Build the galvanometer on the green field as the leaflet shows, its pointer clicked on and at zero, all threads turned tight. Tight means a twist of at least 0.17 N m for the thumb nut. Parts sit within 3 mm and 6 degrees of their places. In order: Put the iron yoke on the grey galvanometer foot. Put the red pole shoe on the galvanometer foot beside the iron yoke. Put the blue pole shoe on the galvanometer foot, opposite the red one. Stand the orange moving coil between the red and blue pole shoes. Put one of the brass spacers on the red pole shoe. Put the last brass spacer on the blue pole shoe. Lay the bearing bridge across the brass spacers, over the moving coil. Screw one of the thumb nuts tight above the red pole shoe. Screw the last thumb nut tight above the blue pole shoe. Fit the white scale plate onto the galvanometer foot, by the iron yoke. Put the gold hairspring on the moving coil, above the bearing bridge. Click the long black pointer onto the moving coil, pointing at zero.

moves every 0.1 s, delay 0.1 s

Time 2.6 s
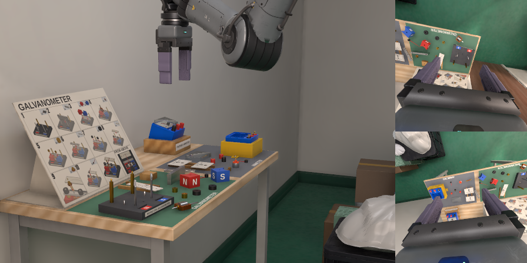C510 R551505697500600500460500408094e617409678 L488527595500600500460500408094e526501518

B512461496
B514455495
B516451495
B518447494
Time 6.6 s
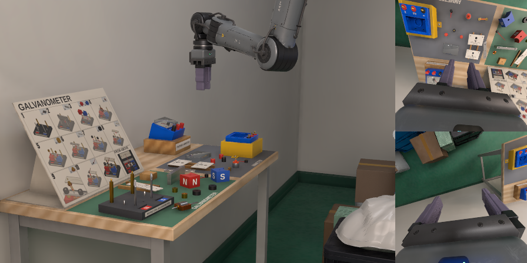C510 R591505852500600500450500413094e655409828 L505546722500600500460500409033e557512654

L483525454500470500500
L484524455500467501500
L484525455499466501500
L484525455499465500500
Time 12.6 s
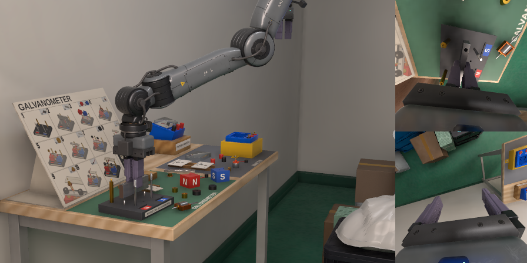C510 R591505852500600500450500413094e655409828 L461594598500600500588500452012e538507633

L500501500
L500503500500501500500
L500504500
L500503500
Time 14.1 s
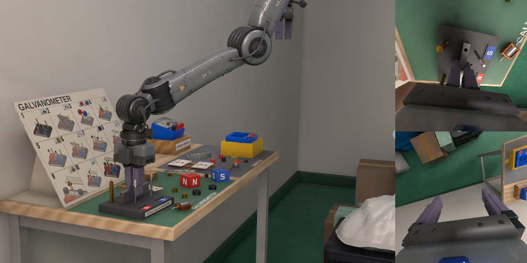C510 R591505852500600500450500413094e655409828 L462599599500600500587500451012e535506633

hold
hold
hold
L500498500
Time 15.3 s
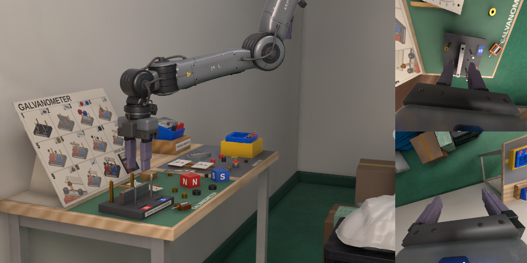C510 R591505852500600500450500413094e655409828 L465582604500600500586500449042e545510636

L529504542500507499500
L529506542500508499500
L528507541500508500500
L528507541500508500500
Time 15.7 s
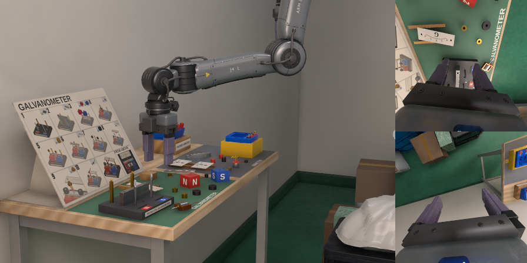C510 R591505852500600500450500413094e655409828 L475583619500600500581500441058e561513642

L528507541500508500500
L528508540500508500500
L527509539501507500500
L524509536501506500500
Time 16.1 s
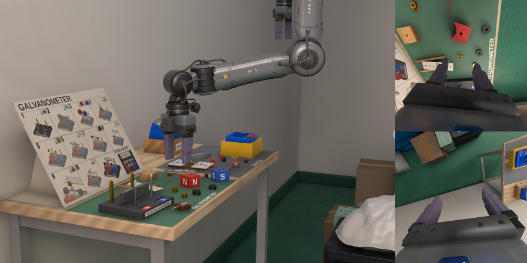C510 R591505852500600500450500413094e655409828 L489587640500600500572500431058e575514645

L519510528500505500500
L513513518500504500500
L506514509
L501512504500501500500
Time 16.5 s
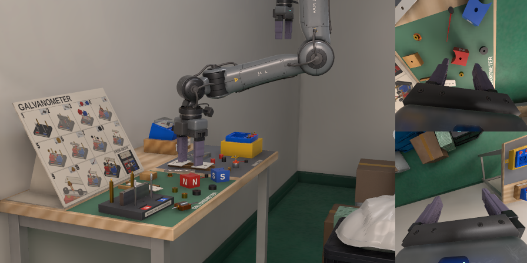C510 R591505852500600500450500413094e655409828 L496592650500600500567500426058e582513646

L500506501
L500502499
hold
hold
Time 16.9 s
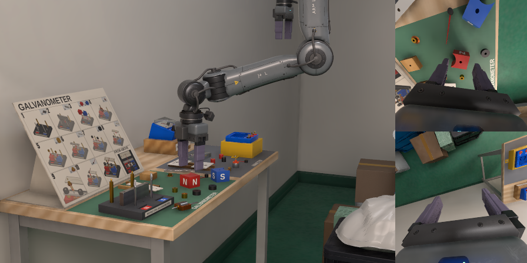C510 R591505852500600500450500413094e655409828 L497595651500600500567500426058e582513647

hold
hold
L499500499
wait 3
L500505499
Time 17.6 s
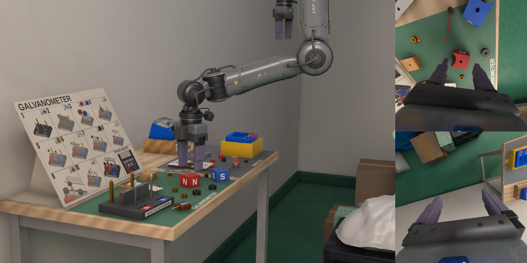C510 R591505852500600500450500413094e655409828 L496595651500600500567500426058e582513648

L500511499e497500500
L500517500500501499500
L499520499
L499517500
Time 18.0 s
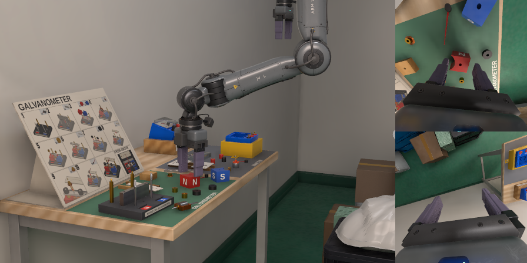C510 R591505852500600500450500413094e655409828 L496599650500600500566500425058e580513648

L500513501501500500460
L501507500500500500460
L500502500500500501460
hold
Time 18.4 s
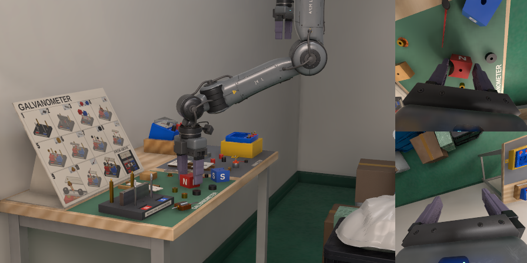C510 R591505852500600500450500413094e655409828 L496605650500600500566500425058e578513650

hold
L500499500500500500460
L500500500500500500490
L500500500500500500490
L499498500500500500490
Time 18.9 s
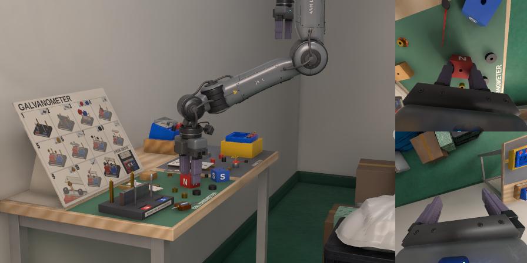C510 R591505852500600500450500413094e655409828 L496605650500600500566500425038e578513650

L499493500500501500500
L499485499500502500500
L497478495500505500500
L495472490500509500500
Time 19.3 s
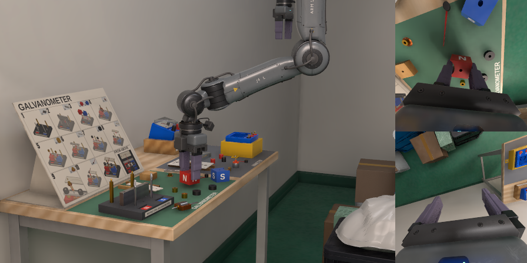C510 R591505852500600500450500413094e655409828 L496602650500600500565500424039e580513649

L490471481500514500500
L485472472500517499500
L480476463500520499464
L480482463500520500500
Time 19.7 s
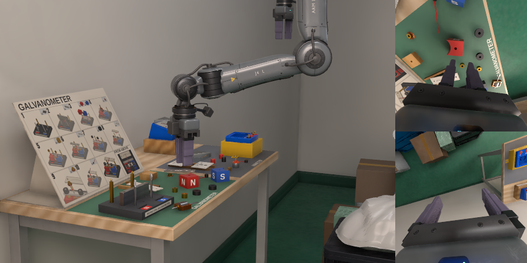C510 R591505852500600500450500413094e655409828 L491588640500600500546500411022e580514644

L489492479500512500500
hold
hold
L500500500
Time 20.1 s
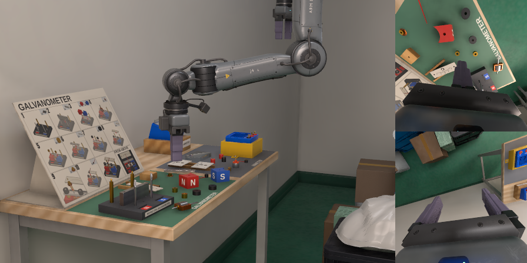C510 R591505852500600500450500413094e655409828 L487585633500600500532500405000e575514642

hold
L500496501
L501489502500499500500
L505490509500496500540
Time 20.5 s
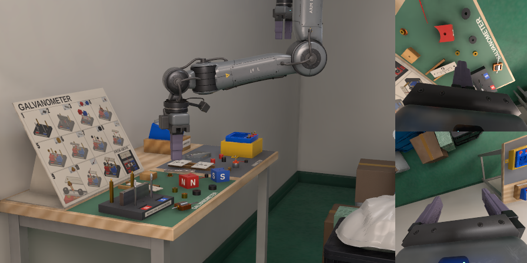C510 R591505852500600500450500413094e655409828 L487584633500600500532500405000e575514642

L511500520500492500540
L515511528500488500540
L515517530500486500540
L514520525500487500540
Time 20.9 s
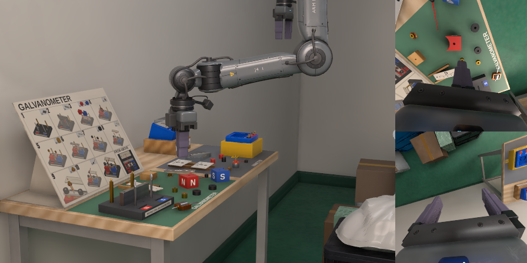C510 R591505852500600500450500413094e655409828 L491584640500600500543500409000e580514642

L511519520500490500540
L507517513500493500534
L503514506500496500500
L500509502500498500500
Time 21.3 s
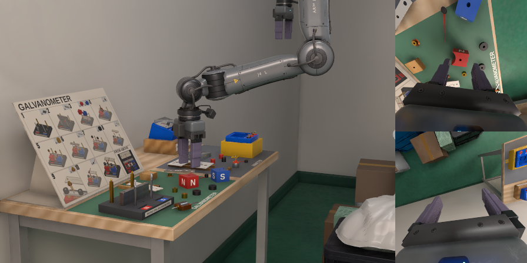C510 R591505852500600500450500413094e655409828 L496593650500600500557500418058e582513644

hold
hold
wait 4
L501500500
hold
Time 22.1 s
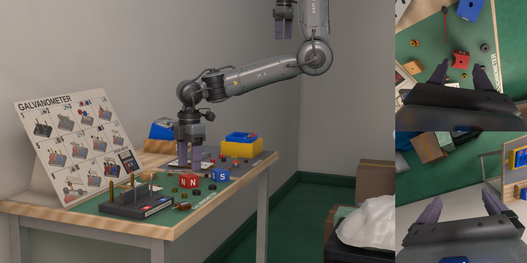C510 R591505852500600500450500413094e655409828 L496594650500600500558500418058e581513645

hold
hold
L500505500
L500511500
L500517500
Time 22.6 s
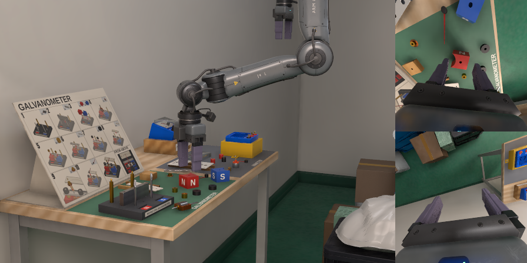C510 R591505852500600500450500413094e655409828 L496595650500600500558500418058e581513645

L500520500
L500518500
L500513500500500501460
L500507500500499501460
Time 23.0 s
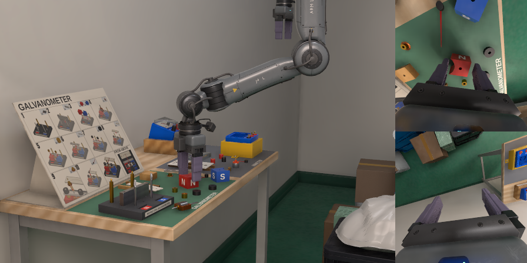C510 R591505852500600500450500413094e655409828 L496602650500600500558500418058e579513647

L501502500500499500460
L500500500500500500460
L500500500500500500461
hold
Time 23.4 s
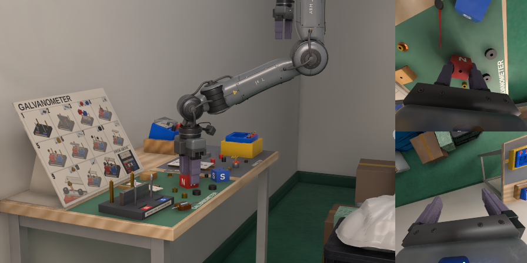C510 R591505852500600500450500413094e655409828 L496605650500600500558500419039e578513648

L500499499
L500493499500501500500
L499485499500502500500
L497478496500505500500
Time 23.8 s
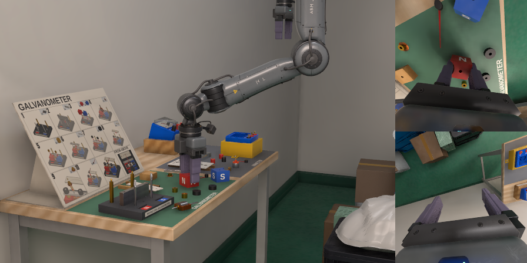C510 R591505852500600500450500413094e655409828 L496603650500600500558500418038e579513648

L494473491500508500500
L489469481500512500500
L484469472500516500500
L480474464500519500500
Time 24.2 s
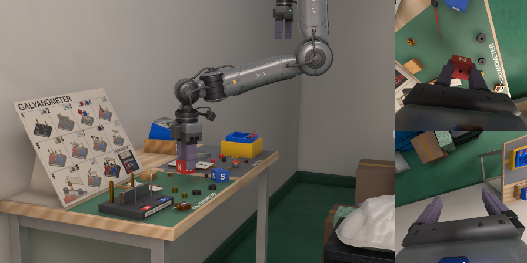C510 R591505852500600500450500413094e655409828 L493591644500600500545500411038e581513644

L477480459500521500500
L476484455500523500500
L476487455500523500500
L476488455500523500500
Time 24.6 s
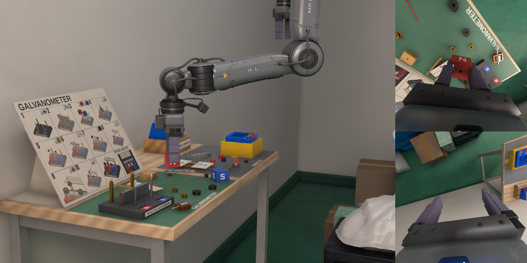C510 R591505852500600500450500413094e655409828 L483583625500600500513500401038e573514641

L475488455499523500500
L475488455499523501500
L476489455500522501500
L477491456500519500500
